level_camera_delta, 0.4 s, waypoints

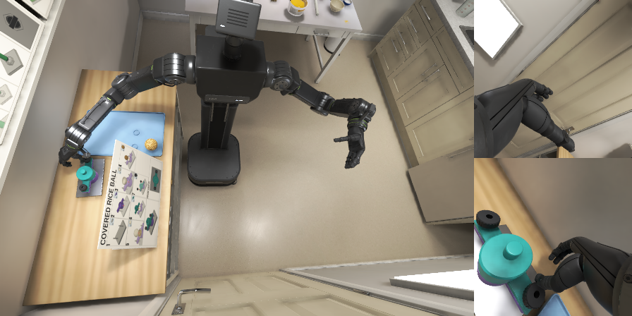R -596 1081 378, 0 100 0, -89 0 -46, 36, tips 24 17 104, 19 65 105, 6 66 105, -8 34 55, -18 33 50. L 466 639 304, -85 2 -52, -52 -20 83, 81, tips 13 10 103, 18 -89 104, 3 -89 105, -11 -90 102, -24 -88 86. Base. Camera 1161, 14 92 38, 99 -15 0

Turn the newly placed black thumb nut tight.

R539502515500499500503t485496500i500500500m500500500r500500500l500500500 L499499503500500500500 B500500499
